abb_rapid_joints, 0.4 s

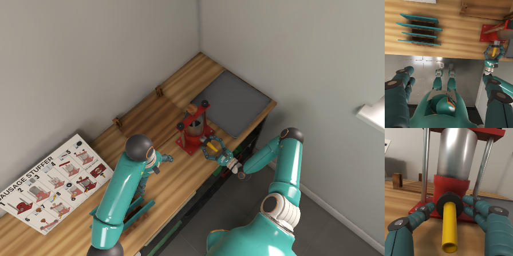R joints 56 81 -97 118 121 78 36, 495 -358 858, 100 0 1, 0 -98 21, 51, tips 0 -34 145, 12 34 147, -12 35 146. L joints 137 33 -67 67 -64 112 -17, 439 -30 1227, 0 0 -100, 0 -100 0, 126, tips 0 75 145, 12 -74 147, -12 -74 147. Torso joints 443. Base. Camera 127 46 2076, 36 -30 -88, -72 -69 -6
T_ROB_R: MoveAbsJ [56.3,80.9,-97.0,118.0,121.4,78.3,36.3], vmax, fine, tool0;
T_ROB_R: g_MoveTo 51.4;
T_ROB_R: Set_thumb [0.0,-34.4,145.5];
T_ROB_R: Set_index [11.5,33.7,146.6];
T_ROB_R: Set_middle [-11.5,34.6,146.3];
T_ROB_L: MoveAbsJ [136.8,33.0,-66.7,67.4,-64.4,112.4,-17.1], vmax, fine, tool0;
T_ROB_L: g_MoveTo 126.1;
T_ROB_L: Set_thumb [0.0,75.1,145.4];
T_ROB_L: Set_index [11.5,-74.1,146.5];
T_ROB_L: Set_middle [-11.5,-74.1,146.5];
Set_torso [442.7];
Set_base [0.0,0.0,0.0];

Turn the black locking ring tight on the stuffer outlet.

T_ROB_R: MoveAbsJ [59.3,80.5,-101.1,117.6,121.3,79.8,8.7], vmax, fine, tool0;
T_ROB_R: g_MoveTo 41.2;
T_ROB_R: Set_thumb [0.0,-29.0,145.5];
T_ROB_R: Set_index [11.5,28.7,146.6];
T_ROB_R: Set_middle [-11.5,29.6,146.3];
T_ROB_L: MoveAbsJ [136.7,33.0,-66.7,67.4,-64.4,112.3,-17.1], vmax, fine, tool0;
